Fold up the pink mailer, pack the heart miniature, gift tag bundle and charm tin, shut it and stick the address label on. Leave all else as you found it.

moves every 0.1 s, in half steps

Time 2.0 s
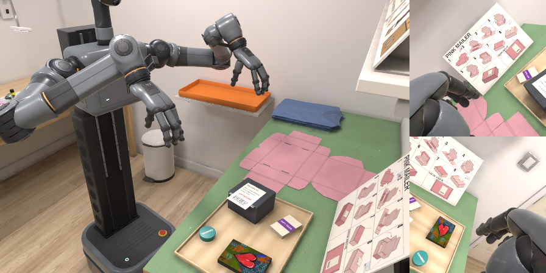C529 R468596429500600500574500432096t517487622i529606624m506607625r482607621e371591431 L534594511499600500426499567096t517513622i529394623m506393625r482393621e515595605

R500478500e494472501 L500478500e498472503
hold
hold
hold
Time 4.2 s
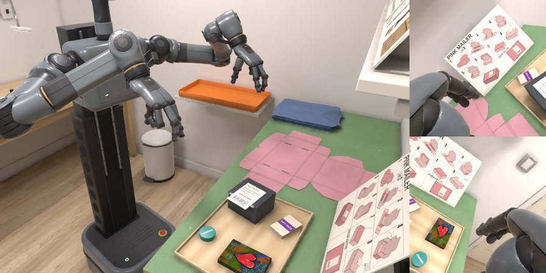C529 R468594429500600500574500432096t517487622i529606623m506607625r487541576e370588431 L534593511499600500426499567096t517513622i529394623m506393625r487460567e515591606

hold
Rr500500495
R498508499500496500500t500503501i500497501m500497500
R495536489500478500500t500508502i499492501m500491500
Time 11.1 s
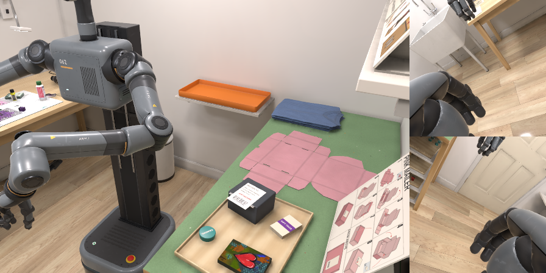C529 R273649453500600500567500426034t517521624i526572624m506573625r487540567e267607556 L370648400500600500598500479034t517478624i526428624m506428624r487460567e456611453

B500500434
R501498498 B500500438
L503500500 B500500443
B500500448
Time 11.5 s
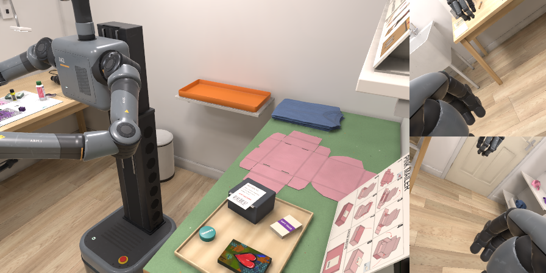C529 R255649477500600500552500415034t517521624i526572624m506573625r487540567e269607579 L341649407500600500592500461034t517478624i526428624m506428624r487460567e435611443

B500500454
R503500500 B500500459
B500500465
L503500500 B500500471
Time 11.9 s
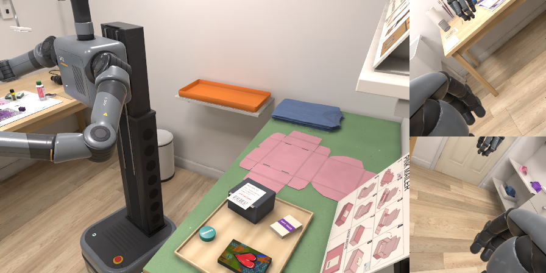C529 R246649496500600500541500409034t517521624i526572624m506573625r487540567e273607595 L322649415500600500586500450034t517478624i526428624m506428624r487460567e420611439

B500500478
R501500498 B500500485
R502498497 L504500498 B500500491
B499500497
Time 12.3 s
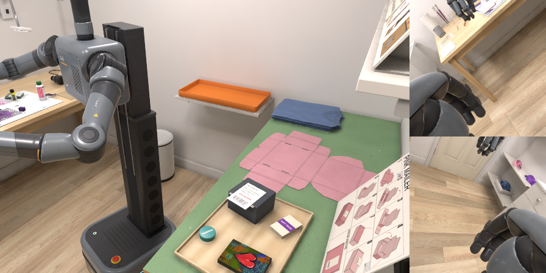C529 R243649503500600500536500407034t517521624i526572624m506573625r487540567e275607601 L315649419500600500584500445034t517478624i526428624m506428624r487460567e415611438

R501500498 B493500500
L500498500 B484500501
L502496504 B474500500
B465500500
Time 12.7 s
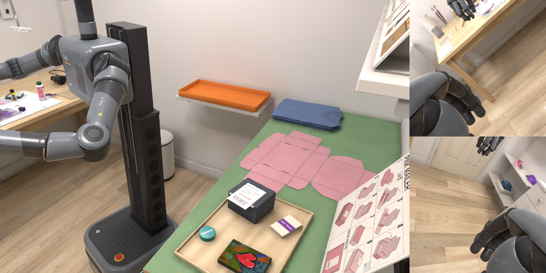C529 R247649507500600500536500407034t517521624i526572624m506573625r487540567e279607605 L319649422500600500584500445034t517478624i526428624m506428624r487460567e419611442

B456500500
B449500500
B442500500
B437500500
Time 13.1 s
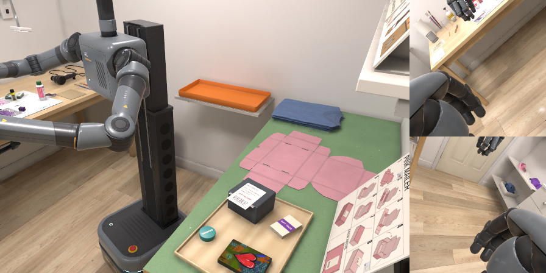C529 R263649522500600500536500407034t517521624i526572624m506573625r487540567e295607620 L335649437500600500584500445034t517478624i526428624m506428624r487460567e435611457

B434500501
B432500500
B432500500
B433500500
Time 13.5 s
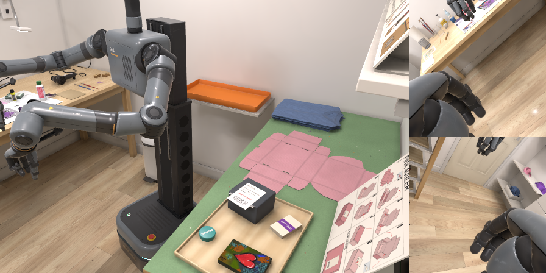C529 R285649542500600500536500407034t517521624i526572624m506573625r487540567e317607640 L357649457500600500584500445034t517478624i526428624m506428624r487460567e457611476

B435500500
B439500500
B445500500
B452500500
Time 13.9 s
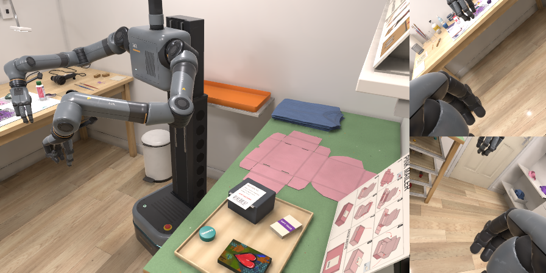C529 R305649560500600500536500407034t517521624i526572624m506573625r487540567e336607658 L377648476500600500584500445034t517478624i526428624m506428624r487460567e476611494

B460500500
B468500500
B477500500
B487500500
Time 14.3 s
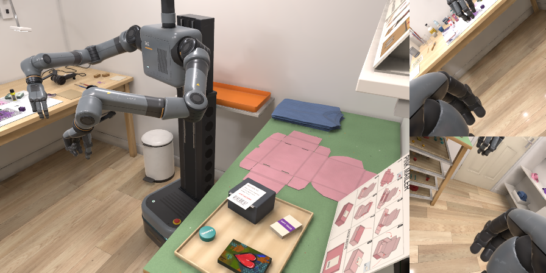C529 R316649570500600500536500407034t517521624i526572624m506573625r487540567e347607668 L388648485499600500584500445034t517478624i526428624m506428624r487460567e487611504

B496500501
B501500505
B501500511
B500500518
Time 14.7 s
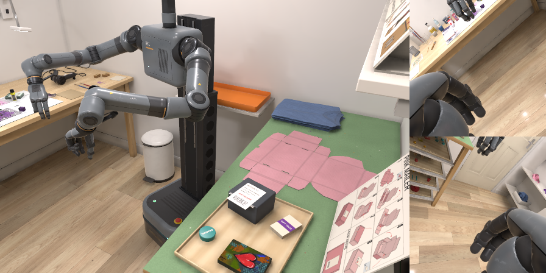C529 R316649568500600500537500407034t517521624i526572624m506573625r487540567e347607667 L390649485500600500584500447034t517478624i526428624m506428624r487460567e489611505

B500500525
R504496501 L504498501 B500500530
R502500497500498500500 L501500498500498500500 B500500535
B500500540
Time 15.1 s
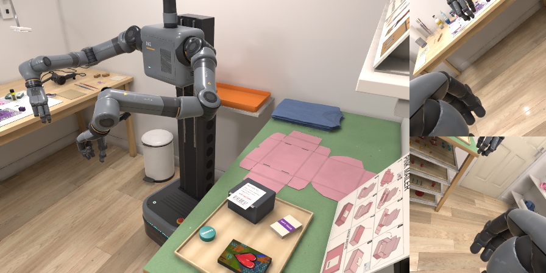C529 R322649555500600500545500411034t517521624i526572624m506573625r487540567e344607656 L403649479500600500589500454034t517478624i526428624m506428624r487460567e499611508

L501500498 B500500546
R500498500 B500500551
B500500555
B500500560
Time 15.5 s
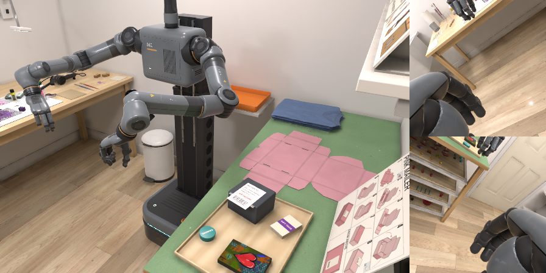C529 R334649534500600500558500419034t517521624i526572624m506573625r487540567e341607637 L425649471500600500595500469034t517478624i526428624m506428624r487460567e517611514

B500500564
R503500500 L502500501 B500500568
B500500572
B500500576
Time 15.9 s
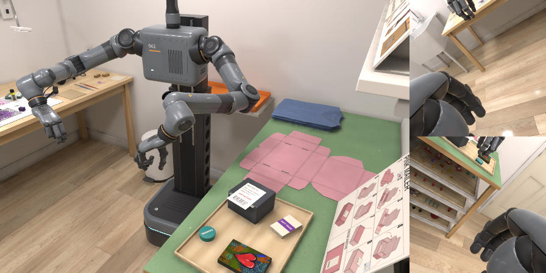C529 R355649510500600500574500432034t517521624i526572624m506573625r487540567e341607612 L457649466500600500599500488034t517478624i526428624m506428624r487460567e539611527

B500500579
R500500500 B500500581
B500500583
L502500501 B500500584
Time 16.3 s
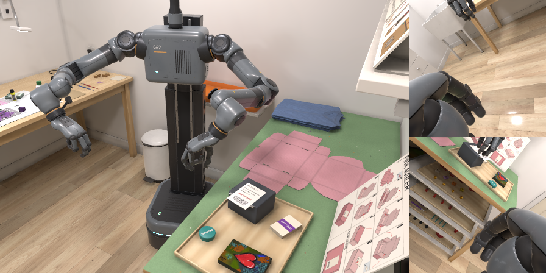C529 R386649486500600500588500452034t517521624i526572624m506573625r487540567e348607582 L496649468500600500599500512034t517478624i526428624m506428624r487460567e560611547

B500500586
B500500587
B500500587
B500500586
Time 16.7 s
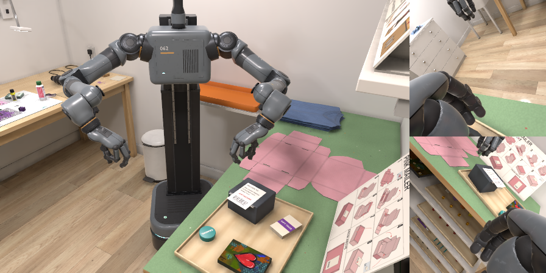C529 R425649471500600500597500476034t517521624i526572624m506573625r487540567e363607553 L535649481500600500593500537034t517478624i526428624m506428624r487460567e577611574

L500498500 B500500586
B500500585
B500500584
B500500583
